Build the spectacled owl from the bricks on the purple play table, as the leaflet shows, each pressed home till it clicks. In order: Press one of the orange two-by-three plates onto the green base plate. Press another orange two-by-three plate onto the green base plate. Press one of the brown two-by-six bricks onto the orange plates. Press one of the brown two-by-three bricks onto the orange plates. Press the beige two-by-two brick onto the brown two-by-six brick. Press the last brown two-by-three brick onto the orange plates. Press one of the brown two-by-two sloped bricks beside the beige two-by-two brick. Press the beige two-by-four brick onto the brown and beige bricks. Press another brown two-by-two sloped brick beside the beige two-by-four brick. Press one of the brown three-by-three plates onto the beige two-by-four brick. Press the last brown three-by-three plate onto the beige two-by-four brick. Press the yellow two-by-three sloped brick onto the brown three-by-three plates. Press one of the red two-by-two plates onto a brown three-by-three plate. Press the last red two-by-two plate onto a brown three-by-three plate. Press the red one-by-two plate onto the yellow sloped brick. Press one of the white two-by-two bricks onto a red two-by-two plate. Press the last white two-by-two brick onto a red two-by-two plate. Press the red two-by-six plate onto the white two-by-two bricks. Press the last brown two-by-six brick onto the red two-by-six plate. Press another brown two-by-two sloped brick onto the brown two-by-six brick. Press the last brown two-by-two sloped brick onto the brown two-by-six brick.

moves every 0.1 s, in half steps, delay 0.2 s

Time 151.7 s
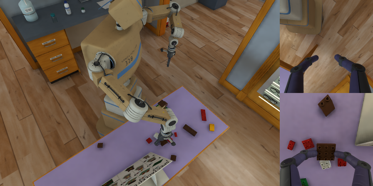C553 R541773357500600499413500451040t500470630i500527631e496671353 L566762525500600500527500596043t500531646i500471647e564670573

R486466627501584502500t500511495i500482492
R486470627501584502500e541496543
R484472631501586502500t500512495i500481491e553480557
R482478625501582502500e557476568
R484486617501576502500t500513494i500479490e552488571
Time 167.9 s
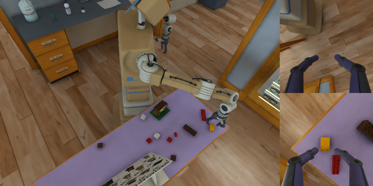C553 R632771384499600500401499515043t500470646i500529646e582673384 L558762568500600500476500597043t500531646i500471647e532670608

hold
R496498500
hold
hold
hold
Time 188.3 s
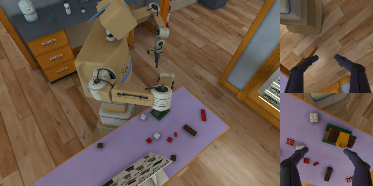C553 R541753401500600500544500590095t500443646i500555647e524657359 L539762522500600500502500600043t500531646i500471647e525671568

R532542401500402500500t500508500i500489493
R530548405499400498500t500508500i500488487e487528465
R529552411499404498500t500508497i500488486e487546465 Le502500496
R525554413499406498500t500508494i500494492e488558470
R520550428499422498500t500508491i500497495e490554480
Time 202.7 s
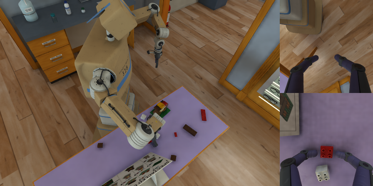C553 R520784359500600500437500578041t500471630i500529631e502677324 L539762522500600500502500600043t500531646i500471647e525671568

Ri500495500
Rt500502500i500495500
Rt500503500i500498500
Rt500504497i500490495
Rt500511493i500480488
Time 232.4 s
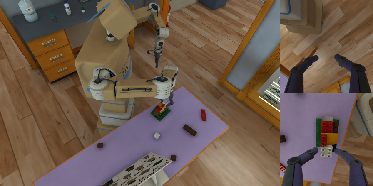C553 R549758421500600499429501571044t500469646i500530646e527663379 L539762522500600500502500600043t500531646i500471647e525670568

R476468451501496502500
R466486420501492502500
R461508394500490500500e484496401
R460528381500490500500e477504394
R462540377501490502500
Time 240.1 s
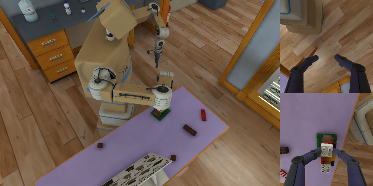C553 R538757410500600500429500570025t500480645i500521646e526663364 L539763522500600500502500600043t500531646i500471647e525670568

R496508498
R496512498
R496514498
R496512498
hold
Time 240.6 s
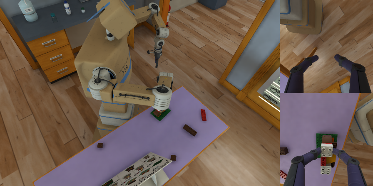C553 R538759410501600500429500571024t500480645i500521645e526664364 L539763522500600500502500600043t500531646i500471647e525670568

hold
R496506498t500515494i500477491
R496500498t500500501i500499500
R496498498t500498500i500502500
Rt500496500i500503500
R496498498t500493500i500506500
Rt500492500i500507500e503490508
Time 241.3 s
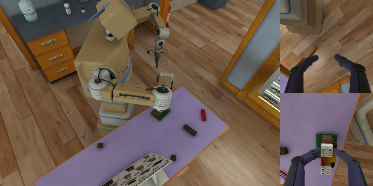C553 R538758410500600500429500570029t500478645i500524646e526664364 L539763522500600500502500600043t500531646i500471647e525670568

R497494499t500494501i500505501
R497490499
R499480498
R499468498
R499464498
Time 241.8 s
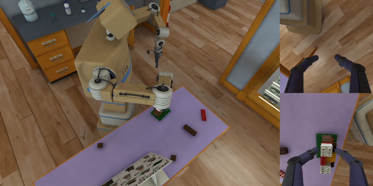C553 R538758410500600500429500570044t500470646i500530647e526662365 L539762522500600500502500600043t500531646i500471647e525670568

R497468499
R497480499
R496490498
hold
hold
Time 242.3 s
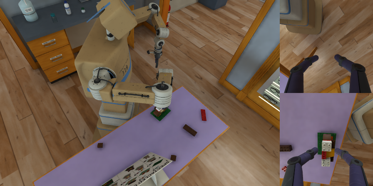C553 R538751410501600500429501570044t500469646i500530647e525658364 L539762522500600500502500600043t500531646i500471647e525670568

hold
Rt500498501i500502501
Rt500487503i500512503
Rt500472503i500528503
Rt500466501i500537500
Rt500471498i500533497
Rt500483497
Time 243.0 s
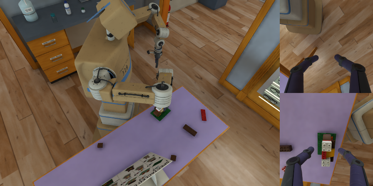C553 R538751410500600500429500570081t500450650i500548650e525658364 L539762522500600500502500600043t500531646i500471647e525670568

Rt500489497
hold
Rt500498499
R499498498t500513500i500488500
R501496494500498500500t500513500
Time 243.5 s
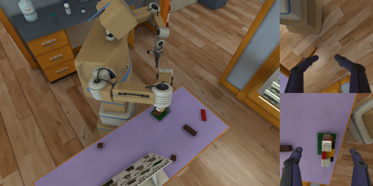C553 R538751410500600500429500570126t500424646i500574647e525658364 L539762522500600500502500600043t500531646i500471647e525670568

R512496478500494500500t500511499i500490499
R529496456500488500500t500507499i500491499
R544502432500482500500t500506500i500490499
R557508414500478500500t500506500i500489500
R563518405500476500500t500506500i500488500
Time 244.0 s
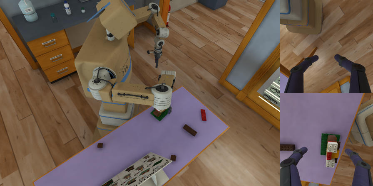C553 R542751404500600500425500566102t500440646i500559647e525657361 L539763522500600500502500600043t500531646i500471647e525670568

R563530408499474498500t500507500i500488496
R559544410501474497500t500507500i500488493
R556554412501474497500t500508500i500487486
R550554418499478498500t500508498i500488487
R545548429499480498500t500508495i500496493
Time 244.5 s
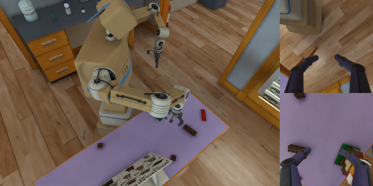C553 R558759381499600500412499548073t500450646i500540642e522660352 L539762522500600500502500600043t500531646i500471647e525670568

R531534452499486498500t500508491i500497496
R514520474498492497500t500510489i500498499
R504508491t500511493
R499500498501498497500t500510499i500487495
Rt500498501i500499500
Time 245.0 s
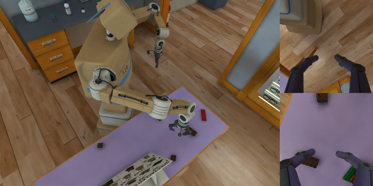C553 R567769368500600500407500536049t500465636i500530631e523668354 L539762522500600500502500600043t500531646i500471647e525670568

Rt500498495
Rt500499494i500506502
Rt500502496i500502500
Rt500505500i500490496
Rt500500501i500501500
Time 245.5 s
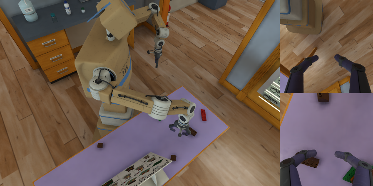C553 R568769368500600500407500536043t500468631i500528631e523668354 L539762522500600500502500600043t500531646i500471647e525670568

Rt500500499
Rt500499499i500506502
R496496500
hold
hold
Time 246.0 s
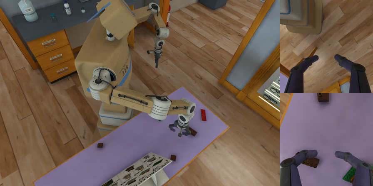C553 R568769368500600500407500536042t500470630i500529630e523668354 L539762522500600500502500600043t500531646i500471647e525670568

B504501504
B512503511
B520506520
B528509527
B534512533
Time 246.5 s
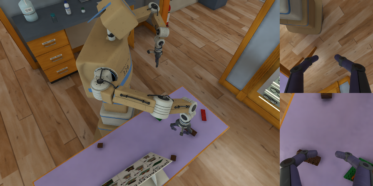C553 R572768370501600500406501534042t500470630i500529631e526668355 L540762524500600500500500600043t500531646i500471647e525670569

B539513537
B542514540
B543514541
B540514539
B537512536
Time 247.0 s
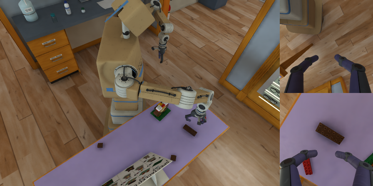C553 R600769390500600500402500522042t500470630i500529631e555668368 L550763538500600500487500599043t500531646i500471647e529670580

B532510531
B525508523
B517506516
hold
hold
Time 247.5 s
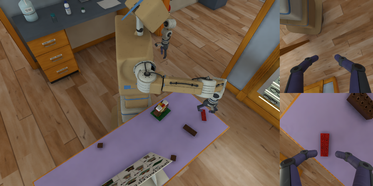C553 R623769409500600500401500511042t500470630i500529631e582667383 L556763551500600500477500597043t500531646i500471647e530670591

hold
R499504498
R501516502
R504538502e496544524
R504558502500500500500
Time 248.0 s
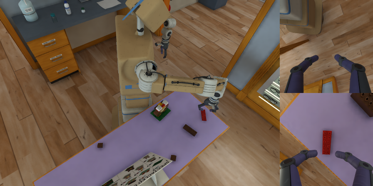C553 R624769410500600500401500510042t500470630i500529631e585668385 L556762552500600500476500597043t500531646i500471647e531670593

R500560500
R497550499
R497532499
R499514498t500507500i500495500
R497504499
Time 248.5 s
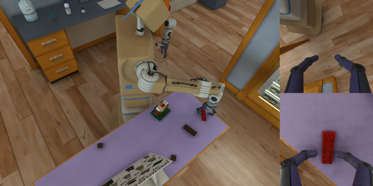C553 R625783411500600500401500510043t500470630i500529631e583680392 L556763552500600500476500597043t500531646i500471647e531670592

Ri500495500e497512507
Rt500503500i500495500
Ri500495500
Ri500495500
Rt500498500i500499500
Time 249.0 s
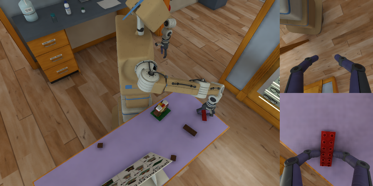C553 R625784411500600500401500510029t500477630i500523631e582683393 L556762552500600500476500597043t500531646i500471647e531670592

Rt500505497i500490495
Rt500502498i500495497
Rt500503498i500495498
Rt500503499i500496499
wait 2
Rt500501500i500498500
Rt500500499i500499500
Rt500497500i500502500
Rt500495501i500504500
Rt500492500i500509500
Rt500495500
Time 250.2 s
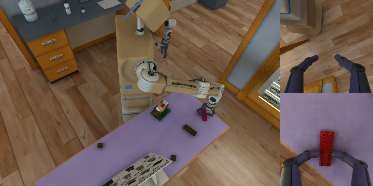C553 R625784411500600500401500510028t500476629i500521630e582683393 L556763552500600500476500597043t500531646i500471647e531670592

Rt500497500
Ri500502501
R498494497
R498492497
R496478498
R496458498
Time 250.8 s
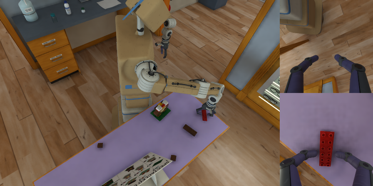C553 R625784411500600500401500510043t500470630i500529631e582683393 L556762552500600500476500597043t500531646i500471647e531670592

R496450498
R495462496
R495478496
hold
hold
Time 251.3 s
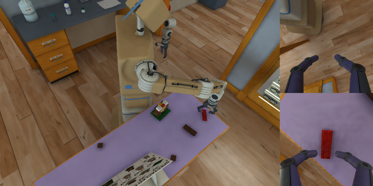C553 R625776411501600500401501510043t500470630i500529631e583676388 L556762552500600500476500597043t500531646i500471647e531670592

hold
hold
R497498499
hold
R497498499
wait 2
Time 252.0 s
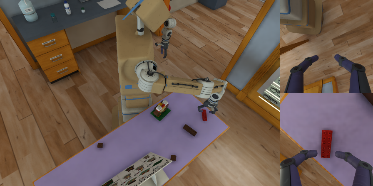C553 R625775411500600500401500510043t500470630i500529631e584676389 L556762552500600500476500597043t500531646i500471647e531670592

R497500495
R497502492500502500500
R498514489500504500500
R498526489500504500500
R497534492
R496534498
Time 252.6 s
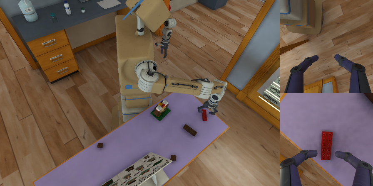C553 R625778410500600500401500512043t500470630i500529631e583677389 L556762552500600500476500597043t500531646i500471647e531670592

R497522499
R496510498t500507500i500495500
R496502498
Ri500495500
Ri500495500
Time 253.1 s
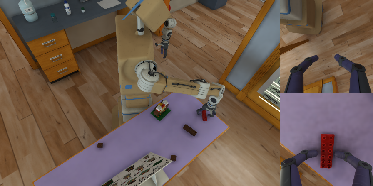C553 R625784410500600500401500512037t500473630i500527631e582683393 L556762552500600500476500597043t500531646i500471647e531670592

Rt500501500i500495500
Rt500502500i500495500
Rt500498500i500499499
Rt500505497i500489494
Rt500512493i500479487
Rt500516491i500476485
Rt500515493i500478488
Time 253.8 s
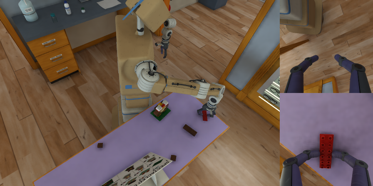C553 R625784410500600500401500512027t500476630i500520630e582683393 L556762552500600500476500597043t500531646i500471647e531670592

Rt500517492i500476487
R494494499t500517491i500475486
R494490499t500518490i500474484
R493470500500502500500
R485450502500504500500
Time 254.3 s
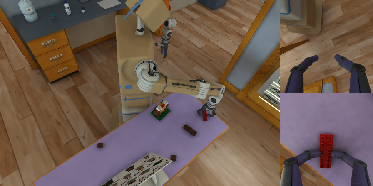C553 R625784410500600500401500512025t500478630i500520630e582683393 L556763552500600500476500597043t500531646i500471647e531670592

R464440514500508500500
R436440526501512502500
R411444540501518502500
R396452549501522502500
R390456554501524502500
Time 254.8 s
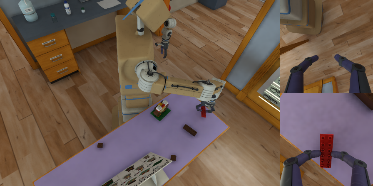C553 R618773413501600500402501518025t500478630i500519630e583674382 L557762552500600500476500597043t500531646i500471647e531670592

R388456555499526503500e503484508
R388456555499526503500e508470531
R388458555499524503500e508462542
R400466544499522503500e506466551
R419470537499518503500e504468547
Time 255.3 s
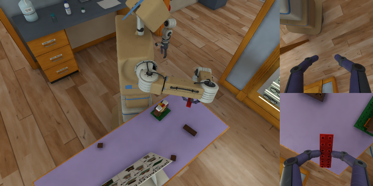C553 R591761427501600500408501538025t500478630i500519630e584668379 L556762552500600500476500597043t500531646i500471647e531670592

R446482523500512504500e503472538
R475492509e500480519
R492494503501502502500
hold
hold
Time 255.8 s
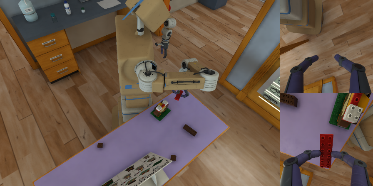C553 R574755435501600500413500550025t500478630i500519630e585660389 L557762552500600500476501597043t500531646i500471647e531670592

hold
Rt500518488i500474484
hold
hold
hold
R499498498 B499499496
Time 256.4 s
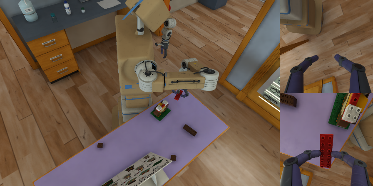C553 R574755435500600500414500550025t500478630i500519631e585660390 L556763552500600500476500597043t500531646i500471647e531670592

B495496482
B489493464
B484490447
B481488438
B481487437
